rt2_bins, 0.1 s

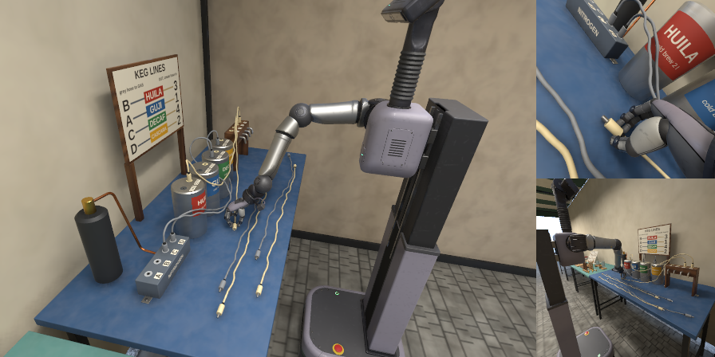R 549 59 13, 2 9 -100, 98 20 3, 14, tips 13 26 105, 20 52 106, 5 52 105, -9 34 56. Base. Camera 285 939 726, 14 -86 -48, -98 -19 5

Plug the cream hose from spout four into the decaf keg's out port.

0 128 128 128 128 128 128 228 128 127 128 128 129 128 128 127 128 128 128 128 128 128 128
